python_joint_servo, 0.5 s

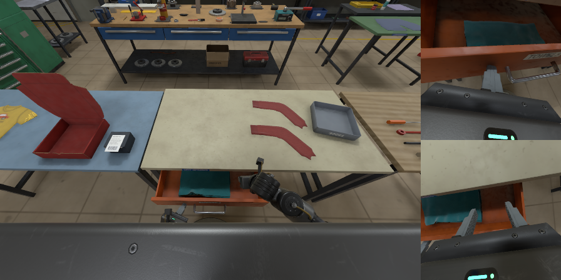R joints -1 29 -44 130 -3 -89 52, 362 -177 897, 45 2 -89, 5 -100 0, 62. L joints -32 18 -36 103 20 -14 1, 264 135 767, 75 -28 -60, -35 -94 0, 0. Torso joints 878. Base. Head 0 55. Camera 120 0 1563, 57 0 -82, 0 -100 0
right.servo_j([-0.018, 0.510, -0.771, 2.266, -0.053, -1.559, 0.899])
right.gripper.move(0.062)
left.servo_j([-0.564, 0.309, -0.636, 1.803, 0.341, -0.240, 0.026])
left.gripper.move(0.000)
torso.move(0.878)
base.move(0.000, 0.000, 0.000)
head.move(-0.001, 0.961)

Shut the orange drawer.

right.servo_j([-0.018, 0.507, -0.767, 2.264, -0.050, -1.560, 0.892])
left.servo_j([-0.347, 0.188, -0.571, 1.642, 0.336, -0.242, 0.082])
